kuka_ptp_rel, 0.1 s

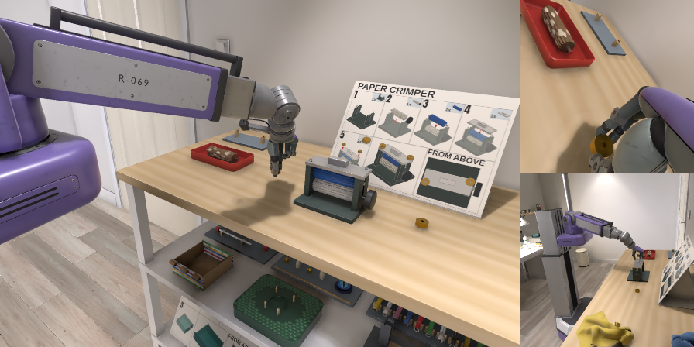R joints 27 76 49 35 -55 -66, 601 -177 60, 0 0 -100, 92 40 0, 20, tips 15 28 121, 24 63 123, 6 64 122, -8 29 71, -16 30 62. Torso joints 713. Base. Camera -155 -558 421, 79 45 -41, 50 -87 1

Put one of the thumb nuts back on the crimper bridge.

PTP_REL {A1 2.10, A2 2.05, A3 12.3, A4 1.05, A5 -5.72, A6 -5.33}
GRIP(5.1)
SET_ring({ring_x 0.0, ring_y -0.3, ring_z -1.1})
SET_little({little_x 0.2, little_y 0.3, little_z -1.7})
